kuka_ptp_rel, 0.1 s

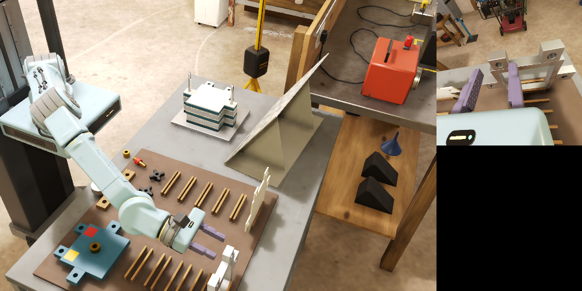R joints 45 69 31 56 93 25 35, 823 -363 155, 98 1 -21, 1 -100 1, 42. Torso joints 541. Base. Camera 1027 -869 962, -28 69 -66, 91 40 4

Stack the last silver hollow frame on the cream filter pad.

PTP_REL {A1 -1.47, A2 1.21, A3 -1.15, A4 -3.25, A5 -2.36, A6 -0.17, A7 3.77}
